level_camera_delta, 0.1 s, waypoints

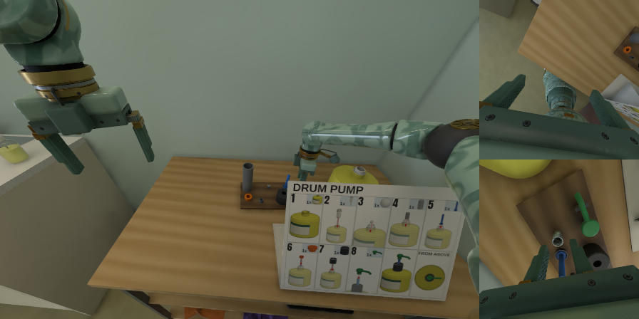R 250 464 465, 2 100 -1, -23 0 -97, 36. L -234 183 235, 0 100 0, 96 0 29, 110. Base. Camera 546, 0 61 79, 100 0 0

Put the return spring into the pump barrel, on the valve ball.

R501522503 L501500500500500500500 B500500500
